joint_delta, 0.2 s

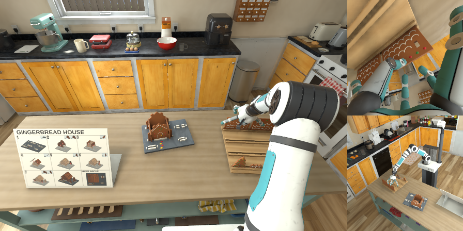R joints 23 38 94 30 20 -44, 721 -237 989, 53 -4 -85, 85 -7 53, 47, tips 0 -8 147, 112 -36 129, 25 35 146, -25 35 147, -118 -38 124. Torso joints 723. Base. Camera 26 183 1675, 73 -2 -68, -3 -100 0

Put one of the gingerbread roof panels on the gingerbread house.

R502514507544480453501t500500501i500500500m500500500r500500500l501500501 B500500500
